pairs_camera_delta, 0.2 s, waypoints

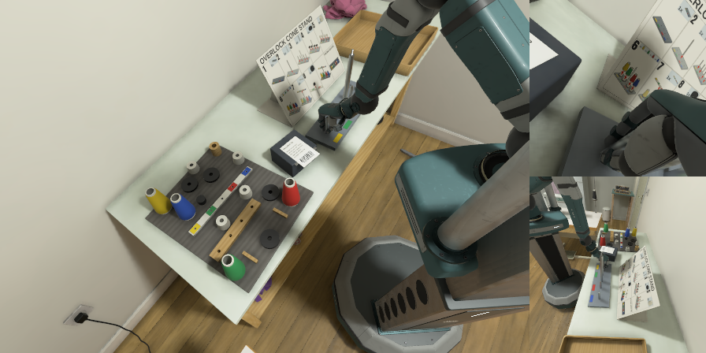R 225 -176 1033, 7 53 85, -57 -67 47, 4, tips 15 35 124, 21 54 126, 4 55 126. Base. Camera 1636, -11 -54 -83

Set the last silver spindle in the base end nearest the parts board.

position x=+1 y=+2 z=+4 rotation rx=+0.3 ry=-0.4 rz=+1.4 grip=-4 thumb thumb_x=+1 thumb_y=+6 thumb_z=-1 index index_x=+0 index_y=-5 index_z=-2 middle middle_x=+0 middle_y=-1 middle_z=+0 | base forward=+0 left=+0 turn_left=+0.0
